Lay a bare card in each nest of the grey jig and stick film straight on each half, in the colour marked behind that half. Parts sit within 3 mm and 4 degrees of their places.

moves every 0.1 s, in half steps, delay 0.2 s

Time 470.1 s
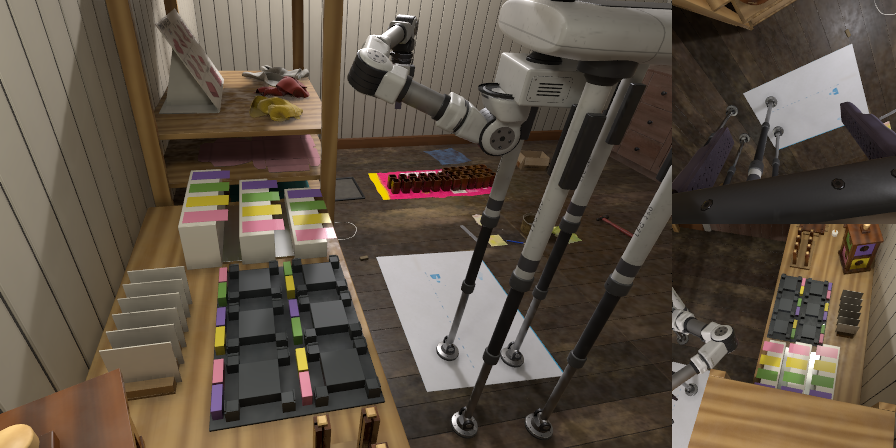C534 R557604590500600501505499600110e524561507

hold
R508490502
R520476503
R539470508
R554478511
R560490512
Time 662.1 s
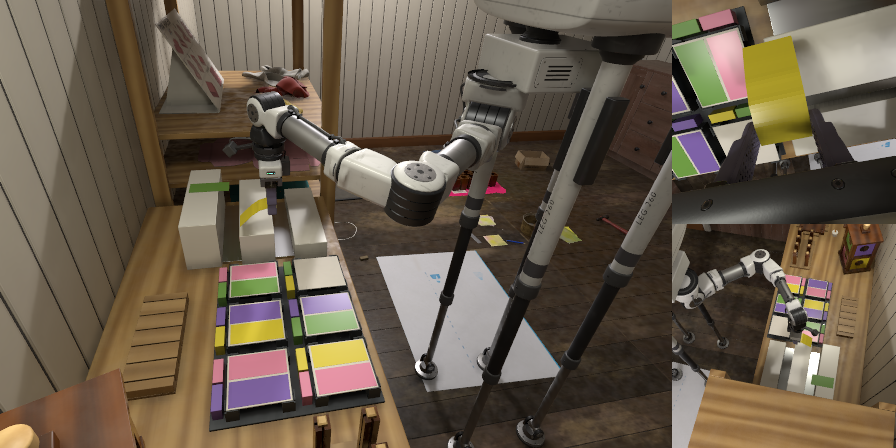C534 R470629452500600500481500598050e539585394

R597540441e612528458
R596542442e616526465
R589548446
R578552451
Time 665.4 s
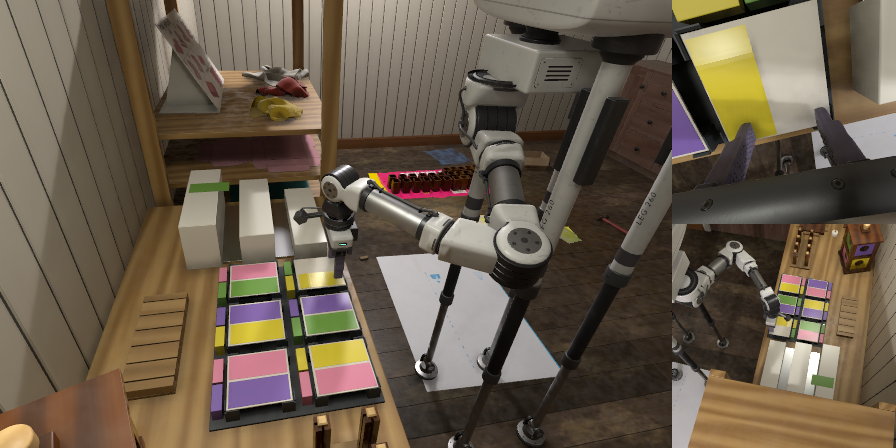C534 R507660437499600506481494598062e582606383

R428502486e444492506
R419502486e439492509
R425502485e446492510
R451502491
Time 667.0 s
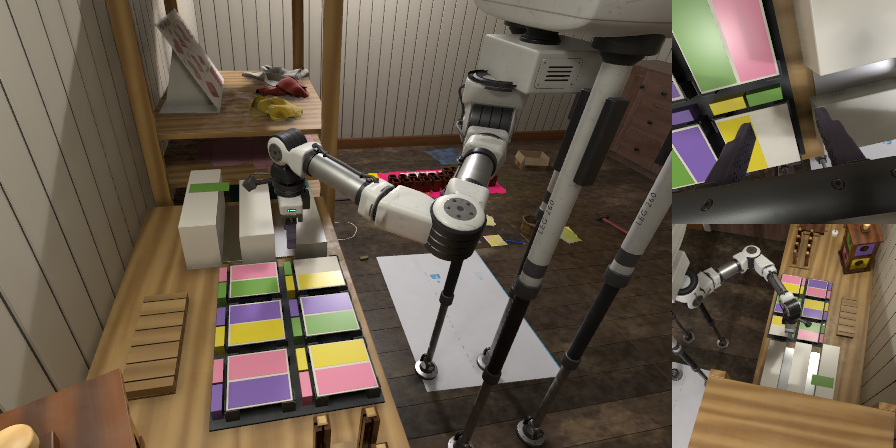C534 R477642444499600505481495598062e551595389

R419482584e407470568
R417484585497500502500
R418486583
R416486584497500502500
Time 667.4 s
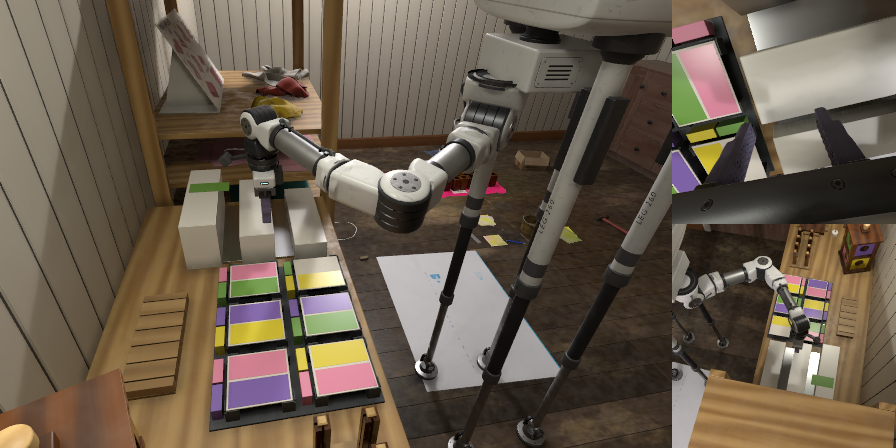C534 R459636463500600503481497598062e526588405

R418488583
R420490582498500501500e436476598
R426494576498500501500
R438500562
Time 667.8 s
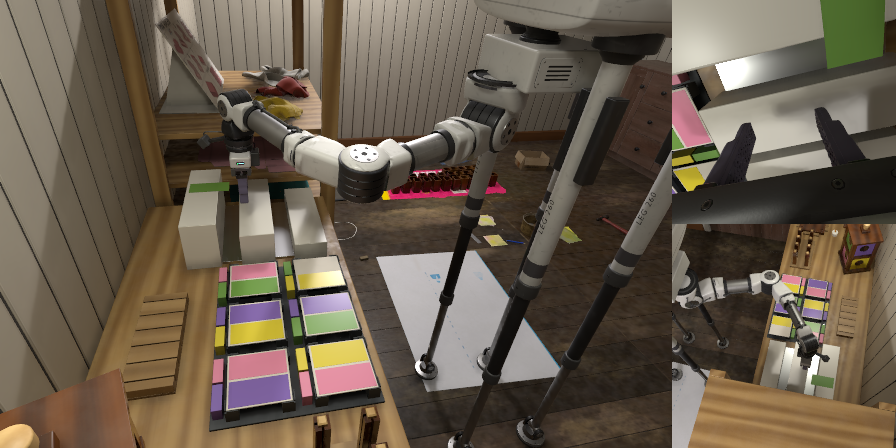C534 R445634478500600501481499598062e514586420

R454504544
R475504521
R491502508
hold
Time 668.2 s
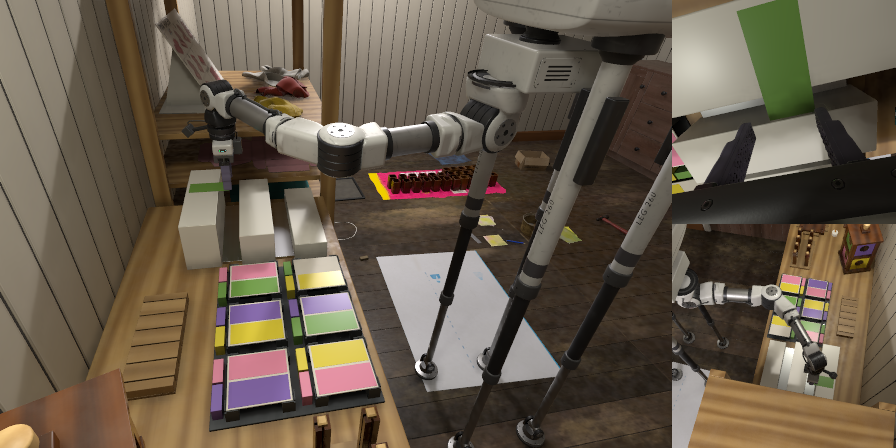C534 R433633491500600500481500598062e505583437

hold
R499516498
R496530497499500498500
R495536498
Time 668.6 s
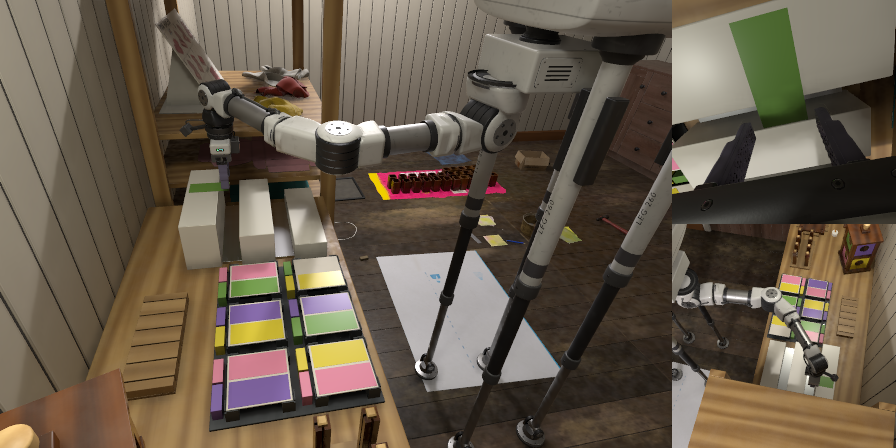C534 R432634492500600500481500598062e505583439

R493526499
R496516500
hold
hold
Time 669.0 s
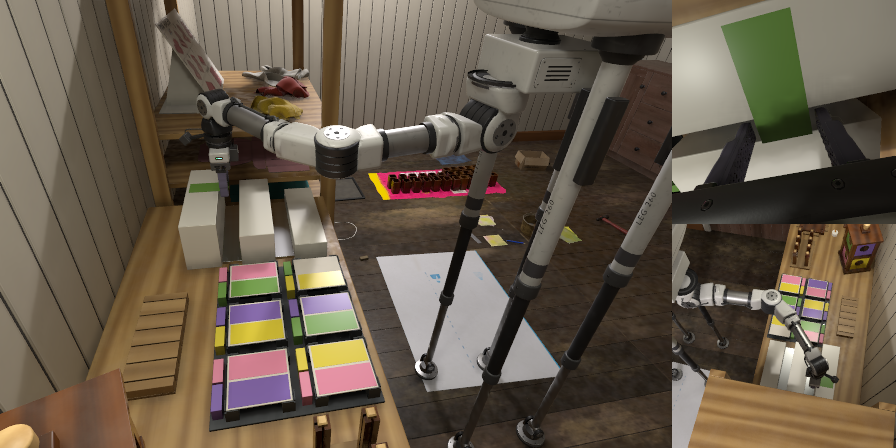C534 R430640491501600500481501598062e505586440

R500498500498502501484
hold
R500500500500500500500
hold
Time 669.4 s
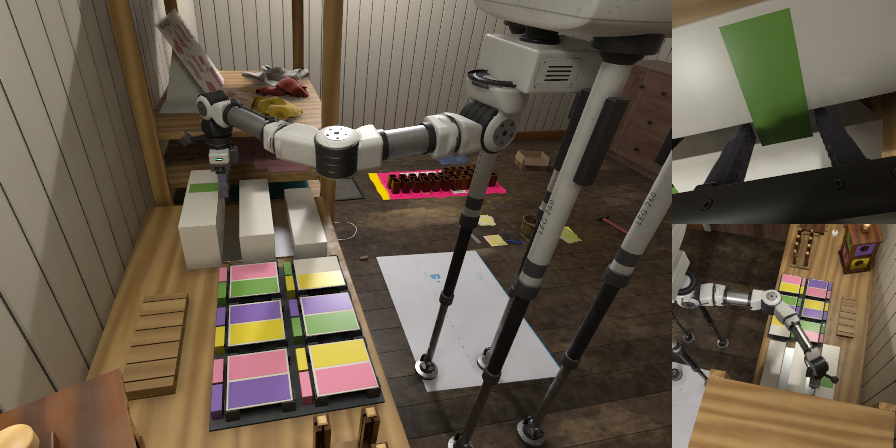C534 R430640491500600499482501598057e504586440

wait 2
R499500498500500500495
R499494498
R499490498
R500488500
hold
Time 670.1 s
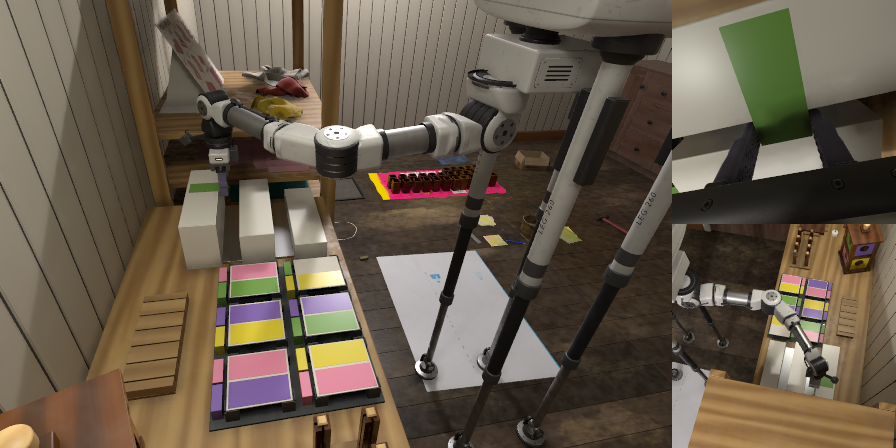C534 R430640491501600499482501598050e504586440

hold
hold
R502496499
hold
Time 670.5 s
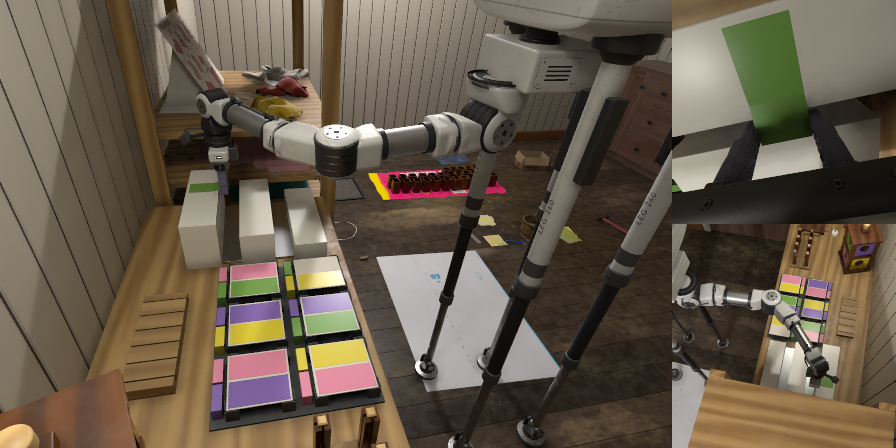C534 R430639491501600499481501598050e504585440

R504496500
hold
hold
R507496501
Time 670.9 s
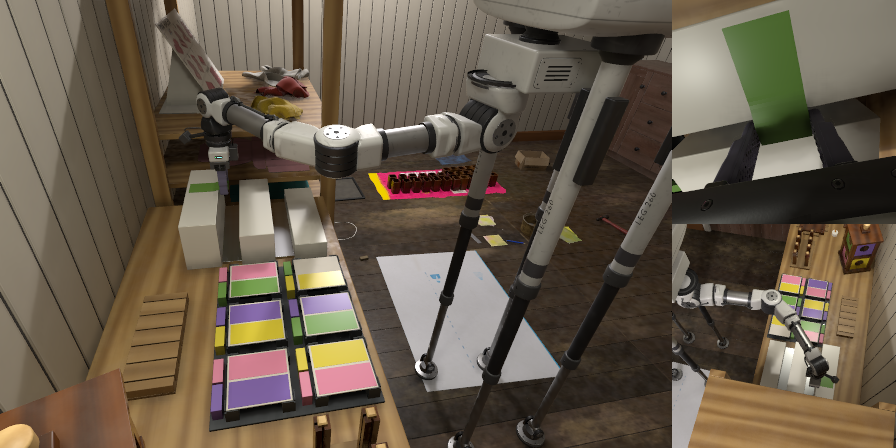C534 R430639491500600499481501598050e504585440

Re499494498
hold
hold
hold
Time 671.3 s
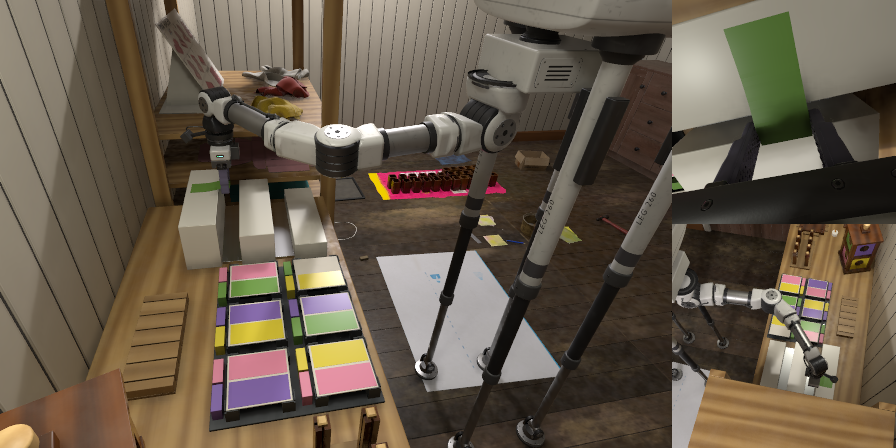C534 R431638491501600499482501598050e505585439

R500478500
R502452499
R510426494
R525420484e508462473
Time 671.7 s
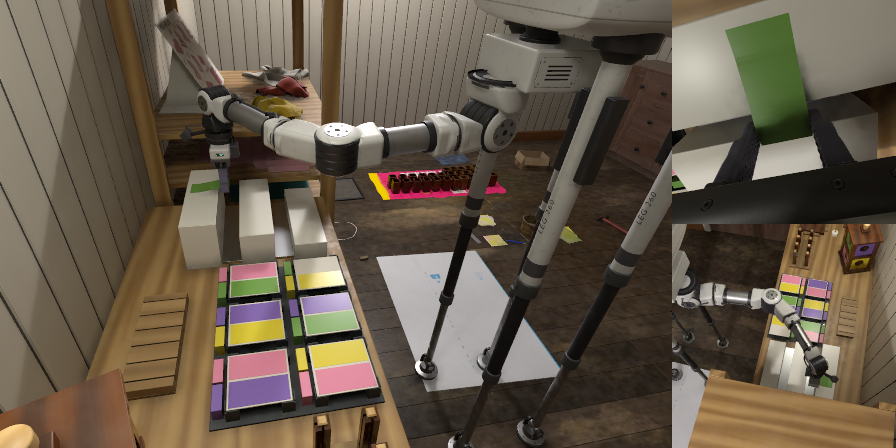C534 R431634491501600499482501598050e505583439

R551442464e525474438
R576472448e541492410
R594498438
R597508436
